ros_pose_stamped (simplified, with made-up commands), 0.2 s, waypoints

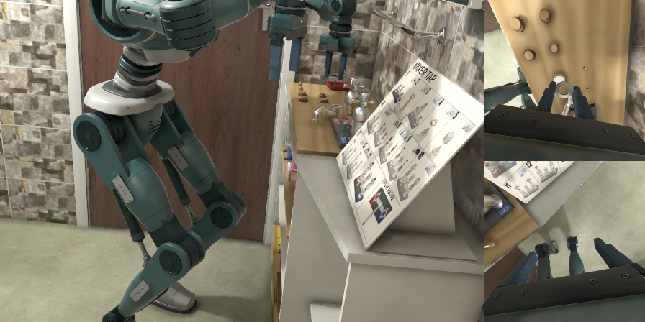R 397 -125 969, 0 0 -100, 0 -100 0, 110. L 388 386 866, 1 0 -100, 100 -10 1, 33. Base. Camera 751 -1166 1204, -36 85 -38, 91 41 7
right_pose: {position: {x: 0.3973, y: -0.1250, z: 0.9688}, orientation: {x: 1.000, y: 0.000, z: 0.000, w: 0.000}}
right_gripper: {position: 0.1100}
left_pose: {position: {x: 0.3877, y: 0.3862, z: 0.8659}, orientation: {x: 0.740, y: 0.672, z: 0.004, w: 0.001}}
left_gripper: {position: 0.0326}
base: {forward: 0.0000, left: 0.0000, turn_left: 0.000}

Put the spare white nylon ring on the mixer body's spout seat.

right_pose: {position: {x: 0.3973, y: -0.1252, z: 0.9683}, orientation: {x: 1.000, y: 0.000, z: 0.000, w: 0.000}}
left_pose: {position: {x: 0.4109, y: 0.3433, z: 0.8921}, orientation: {x: 0.740, y: 0.672, z: 0.002, w: 0.002}}
left_gripper: {position: 0.0216}
base: {forward: -0.0001, left: 0.0000, turn_left: 0.000}
